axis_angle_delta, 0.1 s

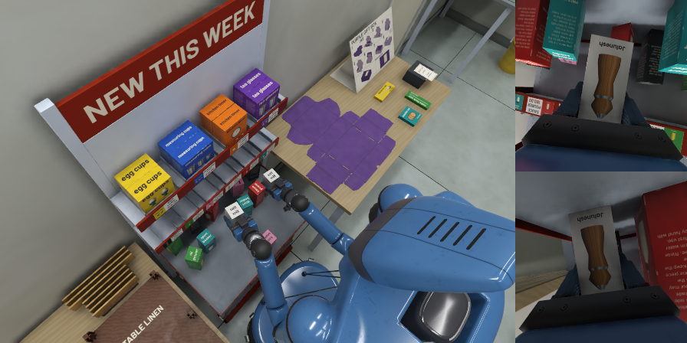R 558 -252 758, 88 -15 -44, 17 99 0, 60. L 529 27 877, 87 -24 -44, 27 96 0, 60. Base. Camera 191 387 2160, 28 -40 -87, -74 -67 7

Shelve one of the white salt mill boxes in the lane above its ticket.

right position: 0.0 0.0 0.0; gripper: 5.7
left position: 0.9 -2.2 5.0; rotation: 0.00 0.01 1.00 4.5; gripper: 5.7
base: 0.0 0.0 0.0
